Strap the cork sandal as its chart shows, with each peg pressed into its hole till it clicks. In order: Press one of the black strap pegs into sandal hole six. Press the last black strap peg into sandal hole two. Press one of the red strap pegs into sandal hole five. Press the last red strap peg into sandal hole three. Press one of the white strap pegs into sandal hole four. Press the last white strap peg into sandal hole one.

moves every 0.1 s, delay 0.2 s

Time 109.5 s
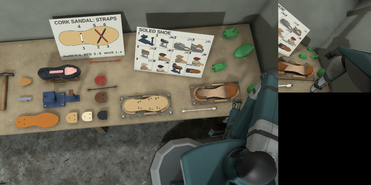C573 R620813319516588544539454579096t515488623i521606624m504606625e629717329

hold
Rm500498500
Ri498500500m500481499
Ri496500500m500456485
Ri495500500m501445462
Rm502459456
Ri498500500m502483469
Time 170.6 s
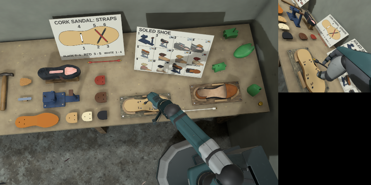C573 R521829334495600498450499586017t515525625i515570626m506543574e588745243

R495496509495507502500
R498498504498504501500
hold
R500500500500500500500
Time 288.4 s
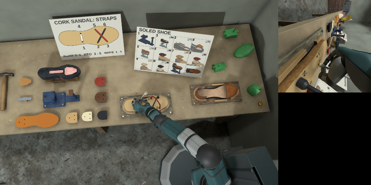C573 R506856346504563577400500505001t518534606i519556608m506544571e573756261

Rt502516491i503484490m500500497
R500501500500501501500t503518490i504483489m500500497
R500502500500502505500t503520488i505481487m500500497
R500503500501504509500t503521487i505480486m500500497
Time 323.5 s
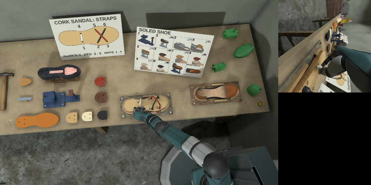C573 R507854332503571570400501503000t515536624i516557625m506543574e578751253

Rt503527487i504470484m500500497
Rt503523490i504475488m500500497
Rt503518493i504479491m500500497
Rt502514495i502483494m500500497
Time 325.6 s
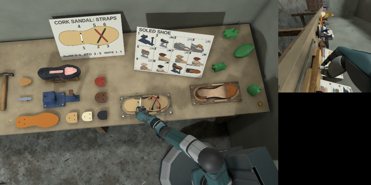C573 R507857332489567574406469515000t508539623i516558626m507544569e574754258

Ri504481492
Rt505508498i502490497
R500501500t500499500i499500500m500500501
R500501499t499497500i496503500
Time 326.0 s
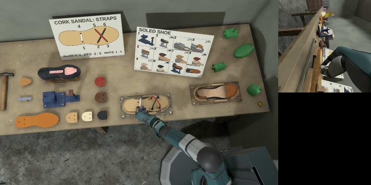C573 R507857333489567574406469515000t508539623i517556626m507544568e573754258

R500500500500500500500t500495500i498504499
R500499500500499498500t503491501i498510499m500500501
R499497499499498493500t506490501i499508499m500500502
R499494499499496489500t506495501i500505500
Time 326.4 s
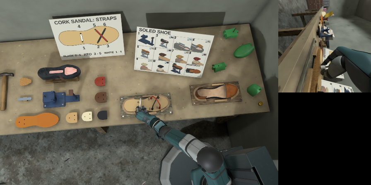C573 R507857333489567574406469515000t507536623i516559626m507544569e574754258

R499494499499495487500t505498501i500501500m500500502
R498494499498495487500i500499500m500500502
R499495499498495488500m500500502
R499495499499496491500m500500502
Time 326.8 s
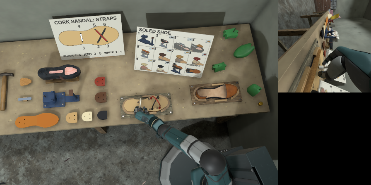C573 R507856332496569573402483510012t513528624i515566625m507544571e576752255

R499496499499497493500
R499498500499498495500
R500499500
hold
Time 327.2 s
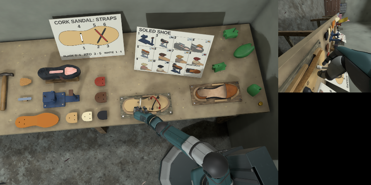C573 R507854332502570571400498504012t514528625i515565625m507544573e578751253

hold
R500501500t501506500i500495500
hold
Rt500506500i500495500
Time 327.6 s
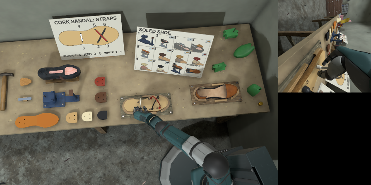C573 R507854332502571571400500504011t515528625i515565625m507544574e578751253

Rt500505500i501495500
Rt500505500i501495500
R499500500t500505500i501495500
Rt500502499i500499499
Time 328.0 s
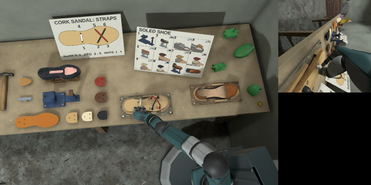C573 R507854332502571571400500504001t515535625i516559626m507544574e578751253

Rt502514495i502487495m500500499
Rt503527488i504475488m500500497
Rt505536482i507467482
Rm500500497
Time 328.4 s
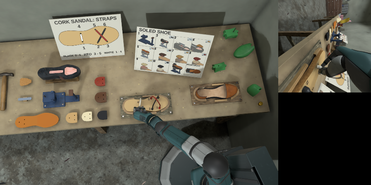C573 R507854332502571571400500504000t515537625i516556625m507544573e578751253

R500501499m500500497
Rt505535482m500500497
Rm500500497
Rm500500497
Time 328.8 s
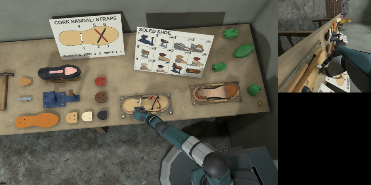C573 R507854332502571571400500503000t515538624i516555625m507544569e578751253

R500502501500502503500
R501504501500504507500i507468482m500500497
R501506501500504509500
R501508501500504509500
R501510501500503508500t506535482m500501498
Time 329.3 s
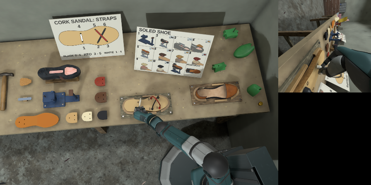C573 R507854332500570571400494506000t515538624i516555625m507544565e577751253

R501511500500503507500
R501512500500503507500
R500512500500502507500
R500511500500502506500
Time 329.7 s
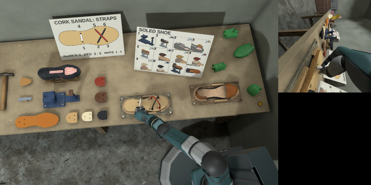C573 R507854332496569572402483511000t512539624i516555625m507545563e576752255

R500512501500502504500
R500513501500501502500
R500513501
R500513501
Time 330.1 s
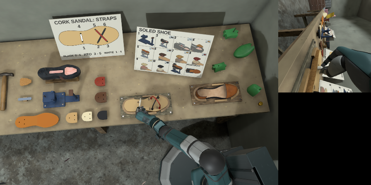C573 R507855332490567573405471514000t510540623i516556625m507545563e575753257

hold
R499513501
hold
R499512501t510532484
R500507500t509522490i505476488m500500502
R500502500499500498500t507502499i501495497m500499504
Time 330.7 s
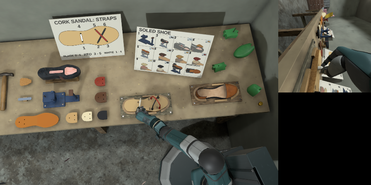C573 R507856332489566574406470514000t509541623i516556625m507545563e574753257

R499500500499498494500t506487502i499509500m499499509
R498499501498497489500t506485501i499512500m499499506
R498499501498496487500t506485501i499513501
R499497498498495488500t502493500i500506500m500500502
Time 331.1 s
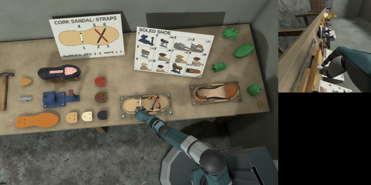C573 R507855332491567573404474513000t511537623i516558625m507544567e576753256

R501493486498495492500t500499500i500501500m500500502
R501487475499496497500t499502500i500498500m500500502
R498478471501495501500m500500502
R494471471502495502500m500500502
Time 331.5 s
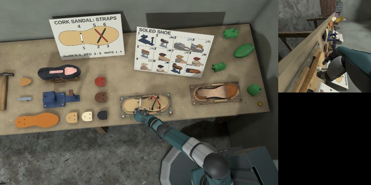C573 R507853328498570571401491506016t516525624i515569625m506544572e578750252

R493469474501495503500
R492470477501496503500
R493476482501496502500
R494482487501497501500
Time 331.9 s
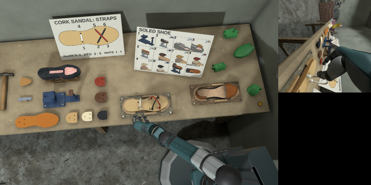C573 R505841316490568572401487499014t515526624i515567625m506543574e587746241

R496490492
hold
hold
hold
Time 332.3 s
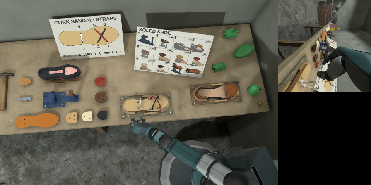C573 R503834312486567573401486495014t515526624i515567625m506543574e592744236

hold
hold
hold
hold
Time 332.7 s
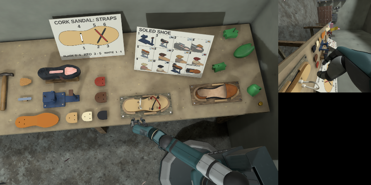C573 R502834311486568572401486495014t515526624i515567625m506543574e592744236

hold
hold
hold
hold
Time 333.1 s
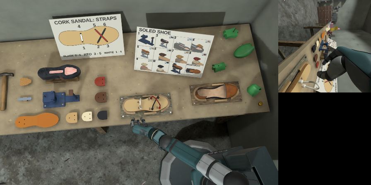C573 R502834311486568572401486495014t515526624i515567625m506543574e592744236

done
